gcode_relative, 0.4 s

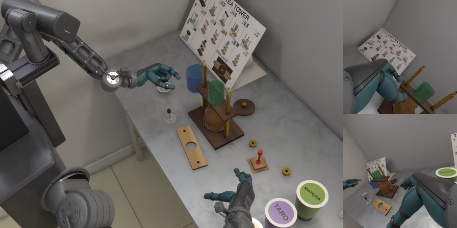R 391 -351 1003, 7 82 -57, 100 -9 0, 96, tips 15 -12 123, 21 106 124, 4 106 125, -13 107 122. L 571 46 1005, 40 -86 -33, -90 -43 1, 19, tips 15 -22 124, 16 -71 125, 6 -43 74, -10 -40 66. Base. Camera -23 -696 2010, 38 50 -78, 73 -68 -8

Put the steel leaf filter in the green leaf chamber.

T2 G91 G1 X8.3 Y35.1 Z-7.4 A2.8 B1.1 C-16.0 S19.9
T2 M100 (thumb) -0.9 2.3 0.1
T2 M100 (index) 0.0 -3.4 0.1
